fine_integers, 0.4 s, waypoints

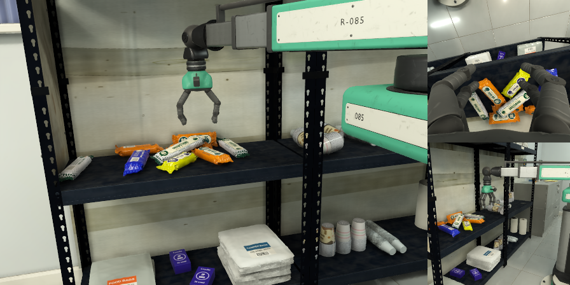R 319 -636 204, 0 0 -100, 98 -18 0, 79, tips 18 -48 147, 18 47 147, -18 47 147, -18 -47 147. Camera 517 459 412, -21 -95 -25, -97 23 -4
31852,-63563,20403,-24057,-20147,34,7895,1842,-4786,14697,1842,4710,14687,-1842,4710,14687,-1842,-4709,14687

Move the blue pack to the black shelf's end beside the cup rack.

31842,-63562,10621,-24088,-20123,29,7906,1842,-4769,14698,1842,4744,14687,-1842,4743,14687,-1842,-4744,14686
